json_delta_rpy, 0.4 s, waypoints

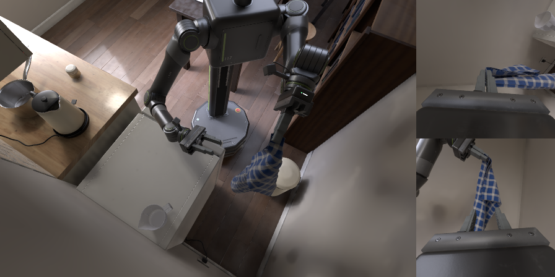R 570 -252 381, 65 65 40, 65 -75 16, 43. L 671 -129 616, 71 -60 -38, -40 11 -91, 3. Camera 836 -354 1103, -38 11 -92, 25 97 1

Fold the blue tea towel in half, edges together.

{"right": {"position": {"x": 18.7, "y": 14.0, "z": 0.8}, "rotation": {"roll": -4.7, "pitch": -13.2, "yaw": -8.9}}, "left": {"position": {"x": -0.7, "y": -0.2, "z": 0.3}, "rotation": {"roll": 0.0, "pitch": -0.1, "yaw": 0.0}, "grip": 0.00}}
